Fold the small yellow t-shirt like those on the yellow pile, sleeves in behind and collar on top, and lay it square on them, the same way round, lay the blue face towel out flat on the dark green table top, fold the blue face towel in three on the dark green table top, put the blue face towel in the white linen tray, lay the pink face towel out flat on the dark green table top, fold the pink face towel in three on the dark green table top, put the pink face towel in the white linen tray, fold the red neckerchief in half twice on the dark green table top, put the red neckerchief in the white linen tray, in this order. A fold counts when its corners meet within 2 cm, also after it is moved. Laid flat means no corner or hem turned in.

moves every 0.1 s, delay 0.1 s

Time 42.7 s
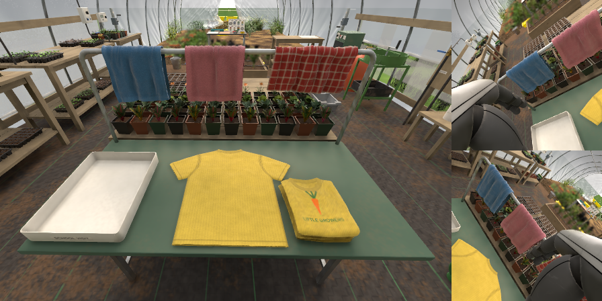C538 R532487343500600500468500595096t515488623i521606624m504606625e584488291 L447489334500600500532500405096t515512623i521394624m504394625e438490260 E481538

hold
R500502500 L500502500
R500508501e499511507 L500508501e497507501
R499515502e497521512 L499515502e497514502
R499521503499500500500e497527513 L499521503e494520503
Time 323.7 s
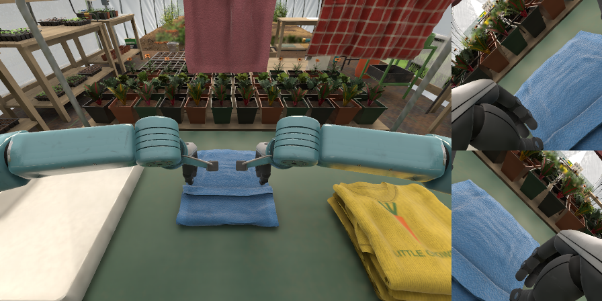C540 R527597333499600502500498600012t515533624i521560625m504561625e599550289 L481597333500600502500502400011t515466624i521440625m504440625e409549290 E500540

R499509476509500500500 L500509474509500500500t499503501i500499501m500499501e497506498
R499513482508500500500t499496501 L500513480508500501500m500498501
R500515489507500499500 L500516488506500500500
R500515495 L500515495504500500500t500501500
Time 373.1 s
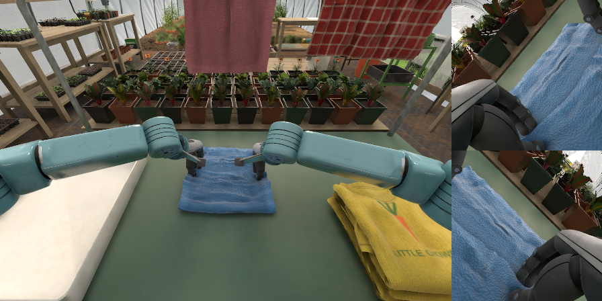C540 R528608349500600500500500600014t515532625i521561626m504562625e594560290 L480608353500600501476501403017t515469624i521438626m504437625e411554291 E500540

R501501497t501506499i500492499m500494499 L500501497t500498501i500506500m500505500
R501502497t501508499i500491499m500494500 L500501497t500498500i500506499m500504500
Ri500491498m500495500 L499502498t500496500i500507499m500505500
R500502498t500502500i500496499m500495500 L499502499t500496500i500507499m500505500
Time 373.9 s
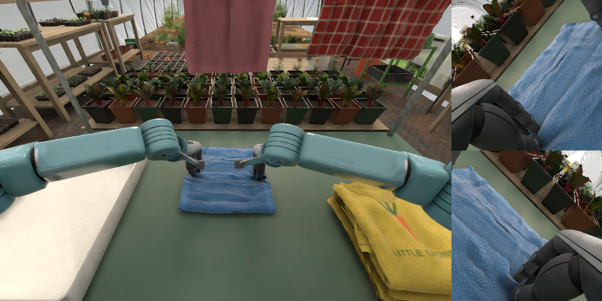C540 R528608347500600501500499600003t515536626i522555627m504552627e594560290 L480608352500600501476501403002t516464625i522447626m504448626e410554290 E500540

R500502500t504535484i497476489m501490493 L500501500t500491497i499508497m500503498
Rt505537482i497474487m501488492 Lt502478492i497517494m500507496
Rm501488493 Lt503467485i497524489m501510493
Lt504465483i498525488m501511494
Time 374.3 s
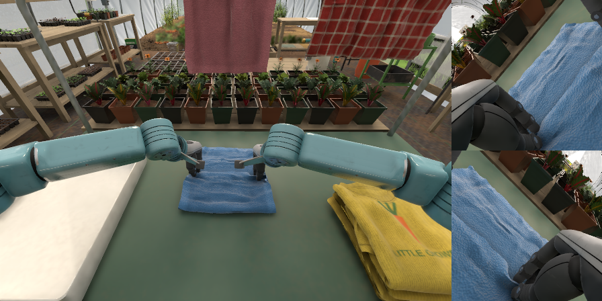C540 R528608347500600500500500600001t515537625i522554626m504552626e594560290 L480608351500600501476501403000t515463625i521448626m504450625e410554290 E500540

Li500525488
hold
hold
R501495499 L500495499500499500500
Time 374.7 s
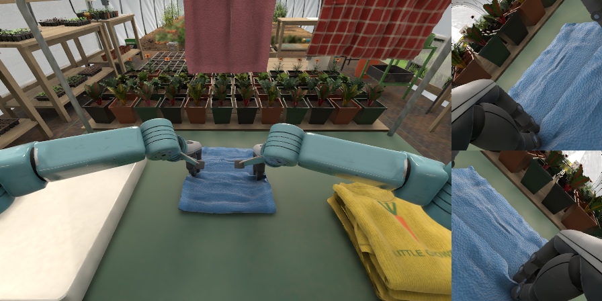C540 R528608347500600500500500600001t515537625i522554626m504553626e594560290 L480608351500600501476501403000t516462625i522449626m508451625e410554290 E500540

R501488497 L499487496499497500500
R501480493500499500500 L499478491499495500500
R500475489 L499473487499494500500
R500474485 L499474482500494500500
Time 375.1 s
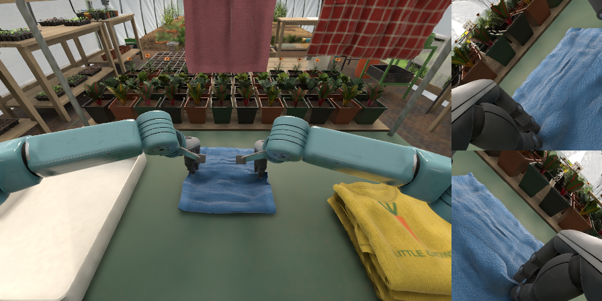C540 R528602345500600500500500600001t515537625i522553626m504553626e595558290 L479602349500600500482500402000t516462625i522449626m508451625e409552290 E500540

R500476483 L499477479500495501500
R501479480 L499479476500495501500
R501482478499500500500e506489499 L499481475499495500500e495487498
R500484476498500500500e505489499 L499484473498495500500
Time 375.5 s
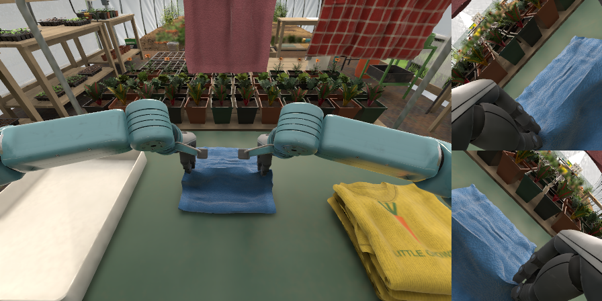C540 R528592337500600500499500600001t515537625i522553626m504553626e598554290 L479592339500600501490501401000t515462625i522449626m508451625e407548289 E500540

R500487474497500500500 L499487471497495500500
R500489473497500500500 L499489471497496500500
R500491472497500500500 L499491470497496500500
R500494471497500500500 L499494470497497501500
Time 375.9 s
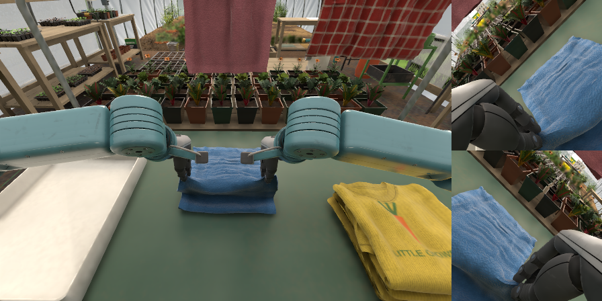C540 R528586326500600497499503600001t515537625i522553626m504553626e600550289 L478586327500600497496497400000t515462625i522449626m508452625e405544289 E500540

R500497471497500500500 L500497469497497501500
R500499470497500499500 L500499469497498500500
R500500470497500499500e501491500 L500501469497499500500e499497500
R500502472497500500500e502485500 L500502471497500500500
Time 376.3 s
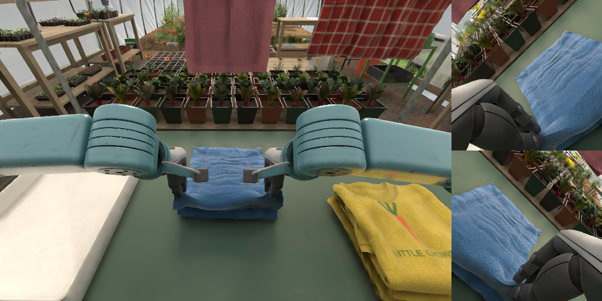C540 R528585313500600494499506600001t515537625i522553626m504553626e601550289 L478585313500600494500494400000t515462625i522449626m508452625e405543288 E500540

R500503475497500500500e502485500 L500503474497500500500
R500503480e501489500 L500503480497500500500
R500502486498500500500e500491500 L500503486
R500502493 L501502492
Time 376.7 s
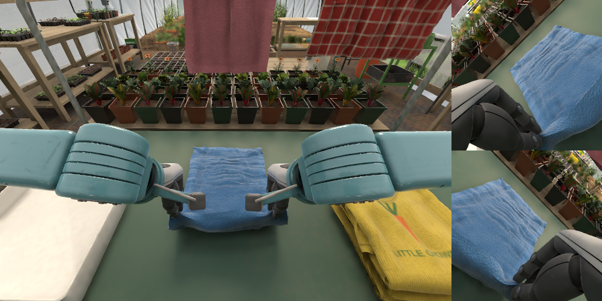C540 R528586303500600491499509600001t515537625i522553626m504553626e601544289 L478586303500600490500490400000t515462625i522449626m508452625e405542288 E500540

hold
R500500500 L500500500499500500500
hold
hold
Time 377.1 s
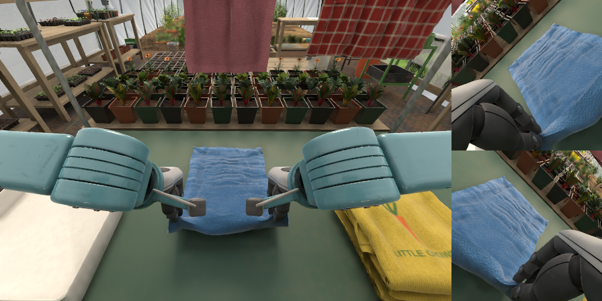C540 R528586301500599490499510599001t515537625i522553626m504553626e601543289 L478586301500599489500489401000t515462625i522449626m508452625e405543289 E500540

L500500501
R500500500 L500499500
R500498498499500500500e500495500 L500497497499500500500
R499495494497500500500e499489500 L500495494497500500500
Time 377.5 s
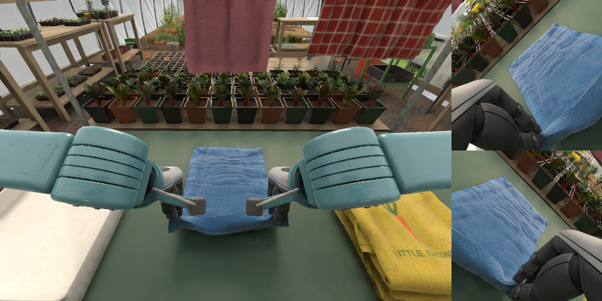C540 R528586301500599489499511599001t515537625i522553626m504553626e601543288 L478586301500599489500489401000t515462625i522449626m508452625e405542288 E500540

R499492491495500500500e499484500 L500492491495500500500e501488499
R499490489494501500500e499486500 L500490489494500500500e500481499
R500490488493501500500 L500490488493500500500e500484499
R500490487493500500500 L500491488493500500500
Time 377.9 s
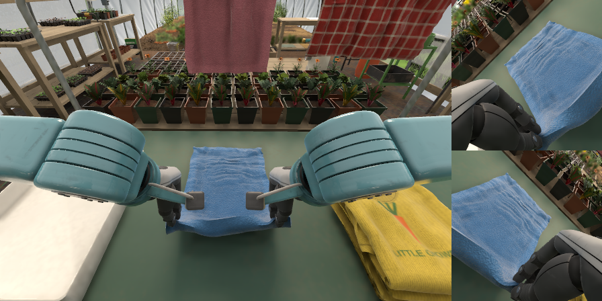C540 R528583297500598482500518598001t515537625i522553626m504552626e601538289 L478583297500598482500482402000t515462625i522449626m508452625e405538288 E500540

R500491487493500500500e500491499 L500492488493500500500
R500493488494500500500e500488498 L500493488494500500500
R500495491495500500500e500489498 L500494490495500500500
R500497494496500500500e501491499 L500497493496500500500e500494499
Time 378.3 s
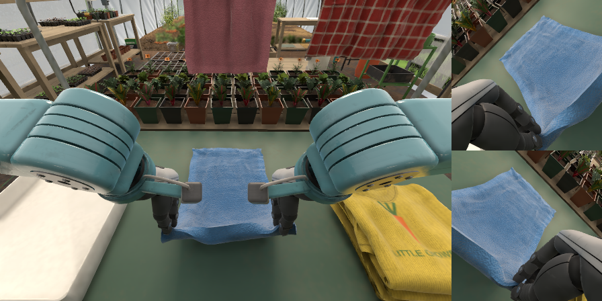C540 R528580292500596473500527596001t515537625i522553626m504552626e601534288 L478579292500596473500473404000t515462625i522449626m508452625e405535288 E500540

Le500493499
R500499499
hold
hold
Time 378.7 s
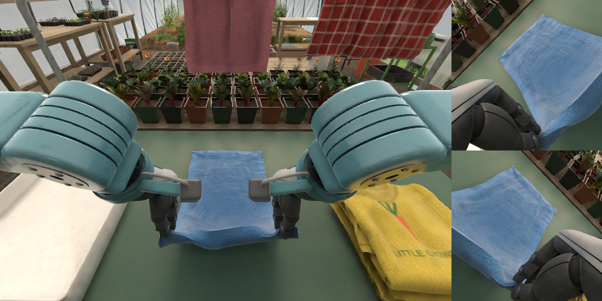C540 R528579290500596471500529596001t515537625i522553626m504552626e601532288 L478579290500596471500471404000t515462625i522449626m508452625e405533288 E500540

hold
R500507504 L500506503
R500513508501500500500 L500513508501500500500
R500518515502500500500 L500517515502501500500
R500518522503500500500 L500518521503501500500
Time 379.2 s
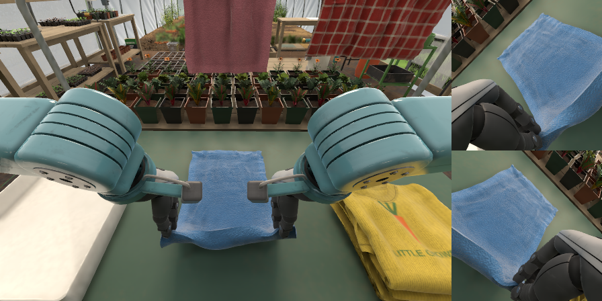C540 R528581292500596471500529596001t515537625i522553626m504552626e601534288 L478581292500596471500471404000t515462625i522449626m508452625e405534288 E500540

R501515526 L500515526
R501510529 L501511529
R500508531 L501507531
R500506532 L501507531
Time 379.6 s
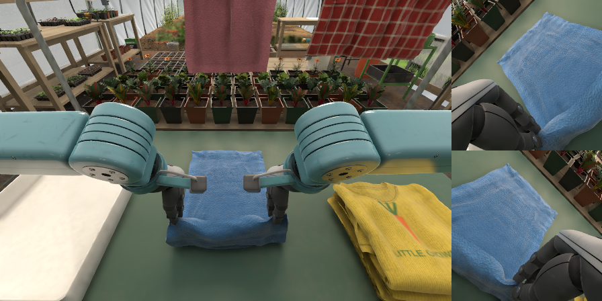C540 R528588303500596473500527596001t515537625i522553626m504552626e602538288 L478587303500596474500474404000t515462625i522449626m508452625e405539288 E500540

R500507531500499500500e497502502 L500507531499500500500
R501509531498500500500e497502502 L501508531498500500500
R501510531497500500500 L501510531497500500500
R501512530496500500500 L501512530497500500500
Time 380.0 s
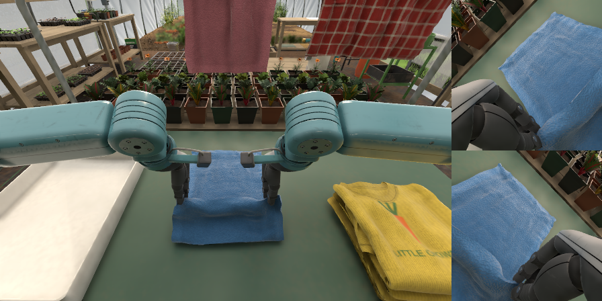C540 R528591316500596472500528596001t515537625i522553626m504552626e600540289 L479591316500596472499472404000t515462625i522449626m508452625e407541289 E500540

R501516527495500500500 L500516528495499500500
R501520525494500500500 L501520525494499500500e512507506
R500522521494500500500i497476488 L501522521494500500500e512507505
R500522517495500500500 L500521517494500500500
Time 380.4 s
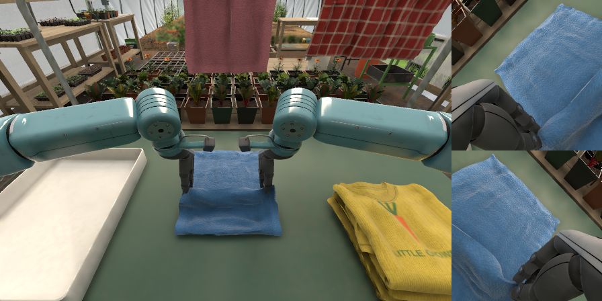C540 R529597328501593464500536593001t515537625i522553626m504552626e596544291 L479597328500593464500464407000t515462625i522449626m508452625e412545292 E500540

R500517511496500501500i497476488 L500518511496500500500
R500513506497500500500 L500514506497500500500
R500507503 L500507503
hold
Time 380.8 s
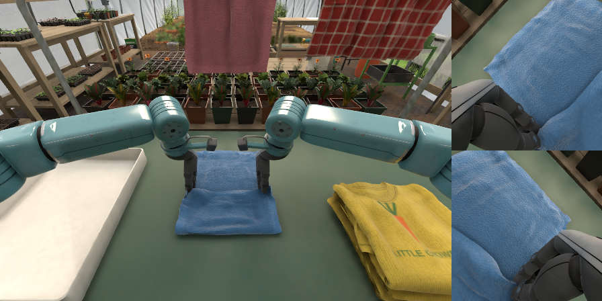C540 R529605333500591458500542591001t515537625i521553626m504552626e592548293 L479605333499591458500458409000t515462625i522449626m508452625e416548293 E500540

R500500500
hold
L500500500
R500500501 L500500501
R500500503 L499500503
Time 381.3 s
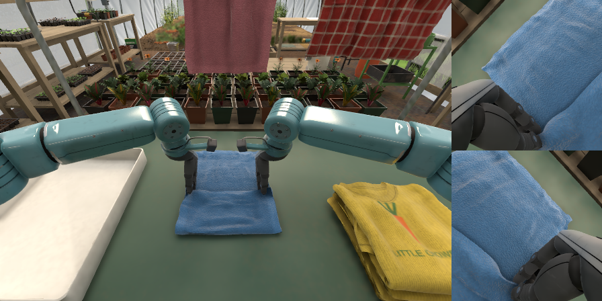C540 R529606333501591458500542591001t515537625i521553626m504552626e592548293 L479606333500591457500457409000t515462625i522449626m508452625e416549293 E500540

R500500505500500501500 L499501505
R500500505 L498501506501500499500
R500501505 L498501506
R500501505 L498500505
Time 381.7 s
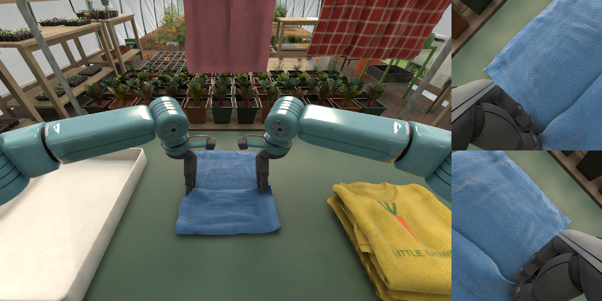C540 R529606335500591458500542591001t515537625i521553626m504552626e591548293 L478606335500591458500458409000t515462625i522449626m508452625e416549294 E500540

R500500504 L499500504
R501500503500501500500 L500500503
hold
hold
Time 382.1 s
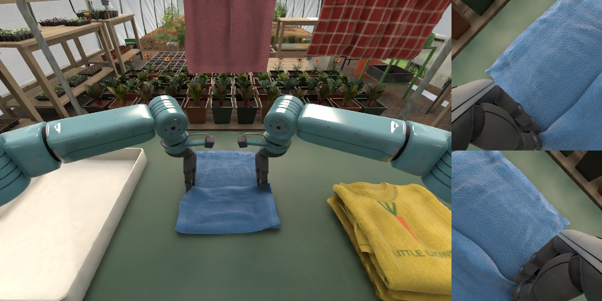C540 R529606337499591458500542591001t515537625i521553626m504552626e590549294 L478606337500591458500458409000t515462625i522449626m508452625e416549294 E500540

hold
R499500500500499500500t504533485i498479490m500490495 L499501500t504470486i497521490m497508495
Rt502517493i499493496m500500498 L499501501499500501500t502485494i499507497m497498499
R499499502t501497498i500509499m500511499 L499499502t500504499i499490500m497486500
R500497504t501489499i500515500m501515500 L500497504500500500500t500512500i499485500m499486500
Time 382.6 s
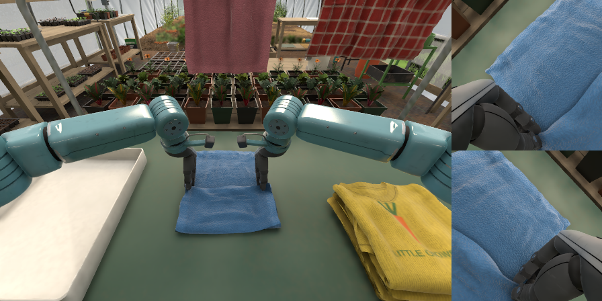C540 R529606337500591458499542591002t514537625i521554626m503554625e590549294 L478606337500591458500458409000t515462625i522448626m505449625e417549294 E500540

R500493505503500500500t501487500i500515499m501513500 L500493506503499500500t500514500i499482500m499485500
R500490507506500500500i500509500 L500490507506500500500t500510500i500489499
R500487512509500500500t500497500i500502500m500502500 L501486511509500500500t500503500i500497499m500495500
R500485518511500500500m500499500 L501485518511500500500m500499500
